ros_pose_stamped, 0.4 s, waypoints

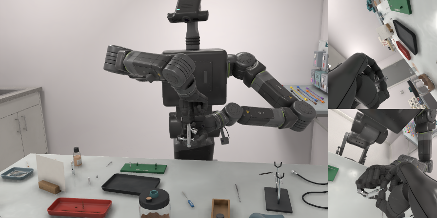R 441 -36 216, -4 1 -100, -91 41 4, 0, tips 17 36 106, 19 54 108, 6 43 69, -9 40 61, -21 40 55. L 450 -46 151, 92 -34 -22, 35 94 0, 0, tips 18 -35 106, 19 -55 108, 7 -45 62, -11 -43 55, -23 -42 51. Base. Camera 1377 -72 502, -97 -5 -24, -4 100 -4
right_pose: {position: {x: 0.4412, y: -0.0361, z: 0.2163}, orientation: {x: 0.543, y: -0.839, z: -0.017, w: 0.014}}
right_gripper: {position: 0.0000}
right_thumb: {thumb_x: 0.0170, thumb_y: 0.0355, thumb_z: 0.1062}
right_index: {index_x: 0.0188, index_y: 0.0537, index_z: 0.1082}
right_middle: {middle_x: 0.0065, middle_y: 0.0433, middle_z: 0.0688}
right_ring: {ring_x: -0.0094, ring_y: 0.0404, ring_z: 0.0615}
right_little: {little_x: -0.0211, little_y: 0.0396, little_z: 0.0553}
left_pose: {position: {x: 0.4502, y: -0.0463, z: 0.1509}, orientation: {x: 0.137, y: 0.768, z: -0.109, w: 0.616}}
left_gripper: {position: 0.0000}
left_thumb: {thumb_x: 0.0178, thumb_y: -0.0354, thumb_z: 0.1058}
left_index: {index_x: 0.0188, index_y: -0.0550, index_z: 0.1076}
left_middle: {middle_x: 0.0066, middle_y: -0.0454, middle_z: 0.0624}
left_ring: {ring_x: -0.0106, ring_y: -0.0433, ring_z: 0.0553}
left_little: {little_x: -0.0225, little_y: -0.0424, little_z: 0.0509}
base: {forward: 0.0000, left: 0.0000, turn_left: 0.000}

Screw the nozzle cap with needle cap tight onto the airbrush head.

right_pose: {position: {x: 0.4436, y: -0.0371, z: 0.2156}, orientation: {x: 0.271, y: -0.962, z: -0.022, w: 0.005}}
right_gripper: {position: 0.0004}
right_thumb: {thumb_x: 0.0173, thumb_y: 0.0380, thumb_z: 0.1054}
right_index: {index_x: 0.0194, index_y: 0.0519, index_z: 0.1070}
right_middle: {middle_x: 0.0065, middle_y: 0.0443, middle_z: 0.0673}
right_ring: {ring_x: -0.0104, ring_y: 0.0413, ring_z: 0.0597}
right_little: {little_x: -0.0211, little_y: 0.0406, little_z: 0.0546}
left_pose: {position: {x: 0.4501, y: -0.0468, z: 0.1510}, orientation: {x: 0.137, y: 0.768, z: -0.109, w: 0.616}}
left_thumb: {thumb_x: 0.0194, thumb_y: -0.0554, thumb_z: 0.0940}
left_index: {index_x: 0.0239, index_y: -0.0349, index_z: 0.0898}
left_middle: {middle_x: 0.0066, middle_y: -0.0454, middle_z: 0.0619}
left_ring: {ring_x: -0.0108, ring_y: -0.0435, ring_z: 0.0549}
left_little: {little_x: -0.0216, little_y: -0.0421, little_z: 0.0502}
